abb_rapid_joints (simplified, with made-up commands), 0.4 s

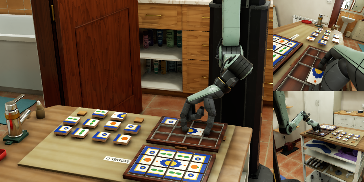R joints -17 3 106 -43 -95 103, 571 -8 38, 40 0 -92, 4 -100 2, 37, tips 19 17 149, 19 95 150, 8 53 80, -13 51 72. Torso joints 651. Camera 1950 375 790, -84 -37 -39, -38 92 -5
MoveAbsJ [-16.9,3.1,106.1,-42.9,-95.4,102.8], v10, fine, tool0;
g_MoveTo 37.5;
Set_thumb [19.2,17.2,148.8];
Set_index [19.0,94.9,150.4];
Set_middle [8.3,52.6,80.5];
Set_ring [-13.4,50.7,71.7];
Set_torso [651.2];

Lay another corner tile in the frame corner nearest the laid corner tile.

MoveAbsJ [-16.7,3.6,107.9,-43.0,-96.9,101.1], v40, fine, tool0;
g_MoveTo 37.6;
Set_thumb [19.4,16.5,148.8];
Set_index [19.0,94.4,150.4];
Set_middle [8.3,52.7,88.5];
Set_ring [-13.4,48.9,79.1];
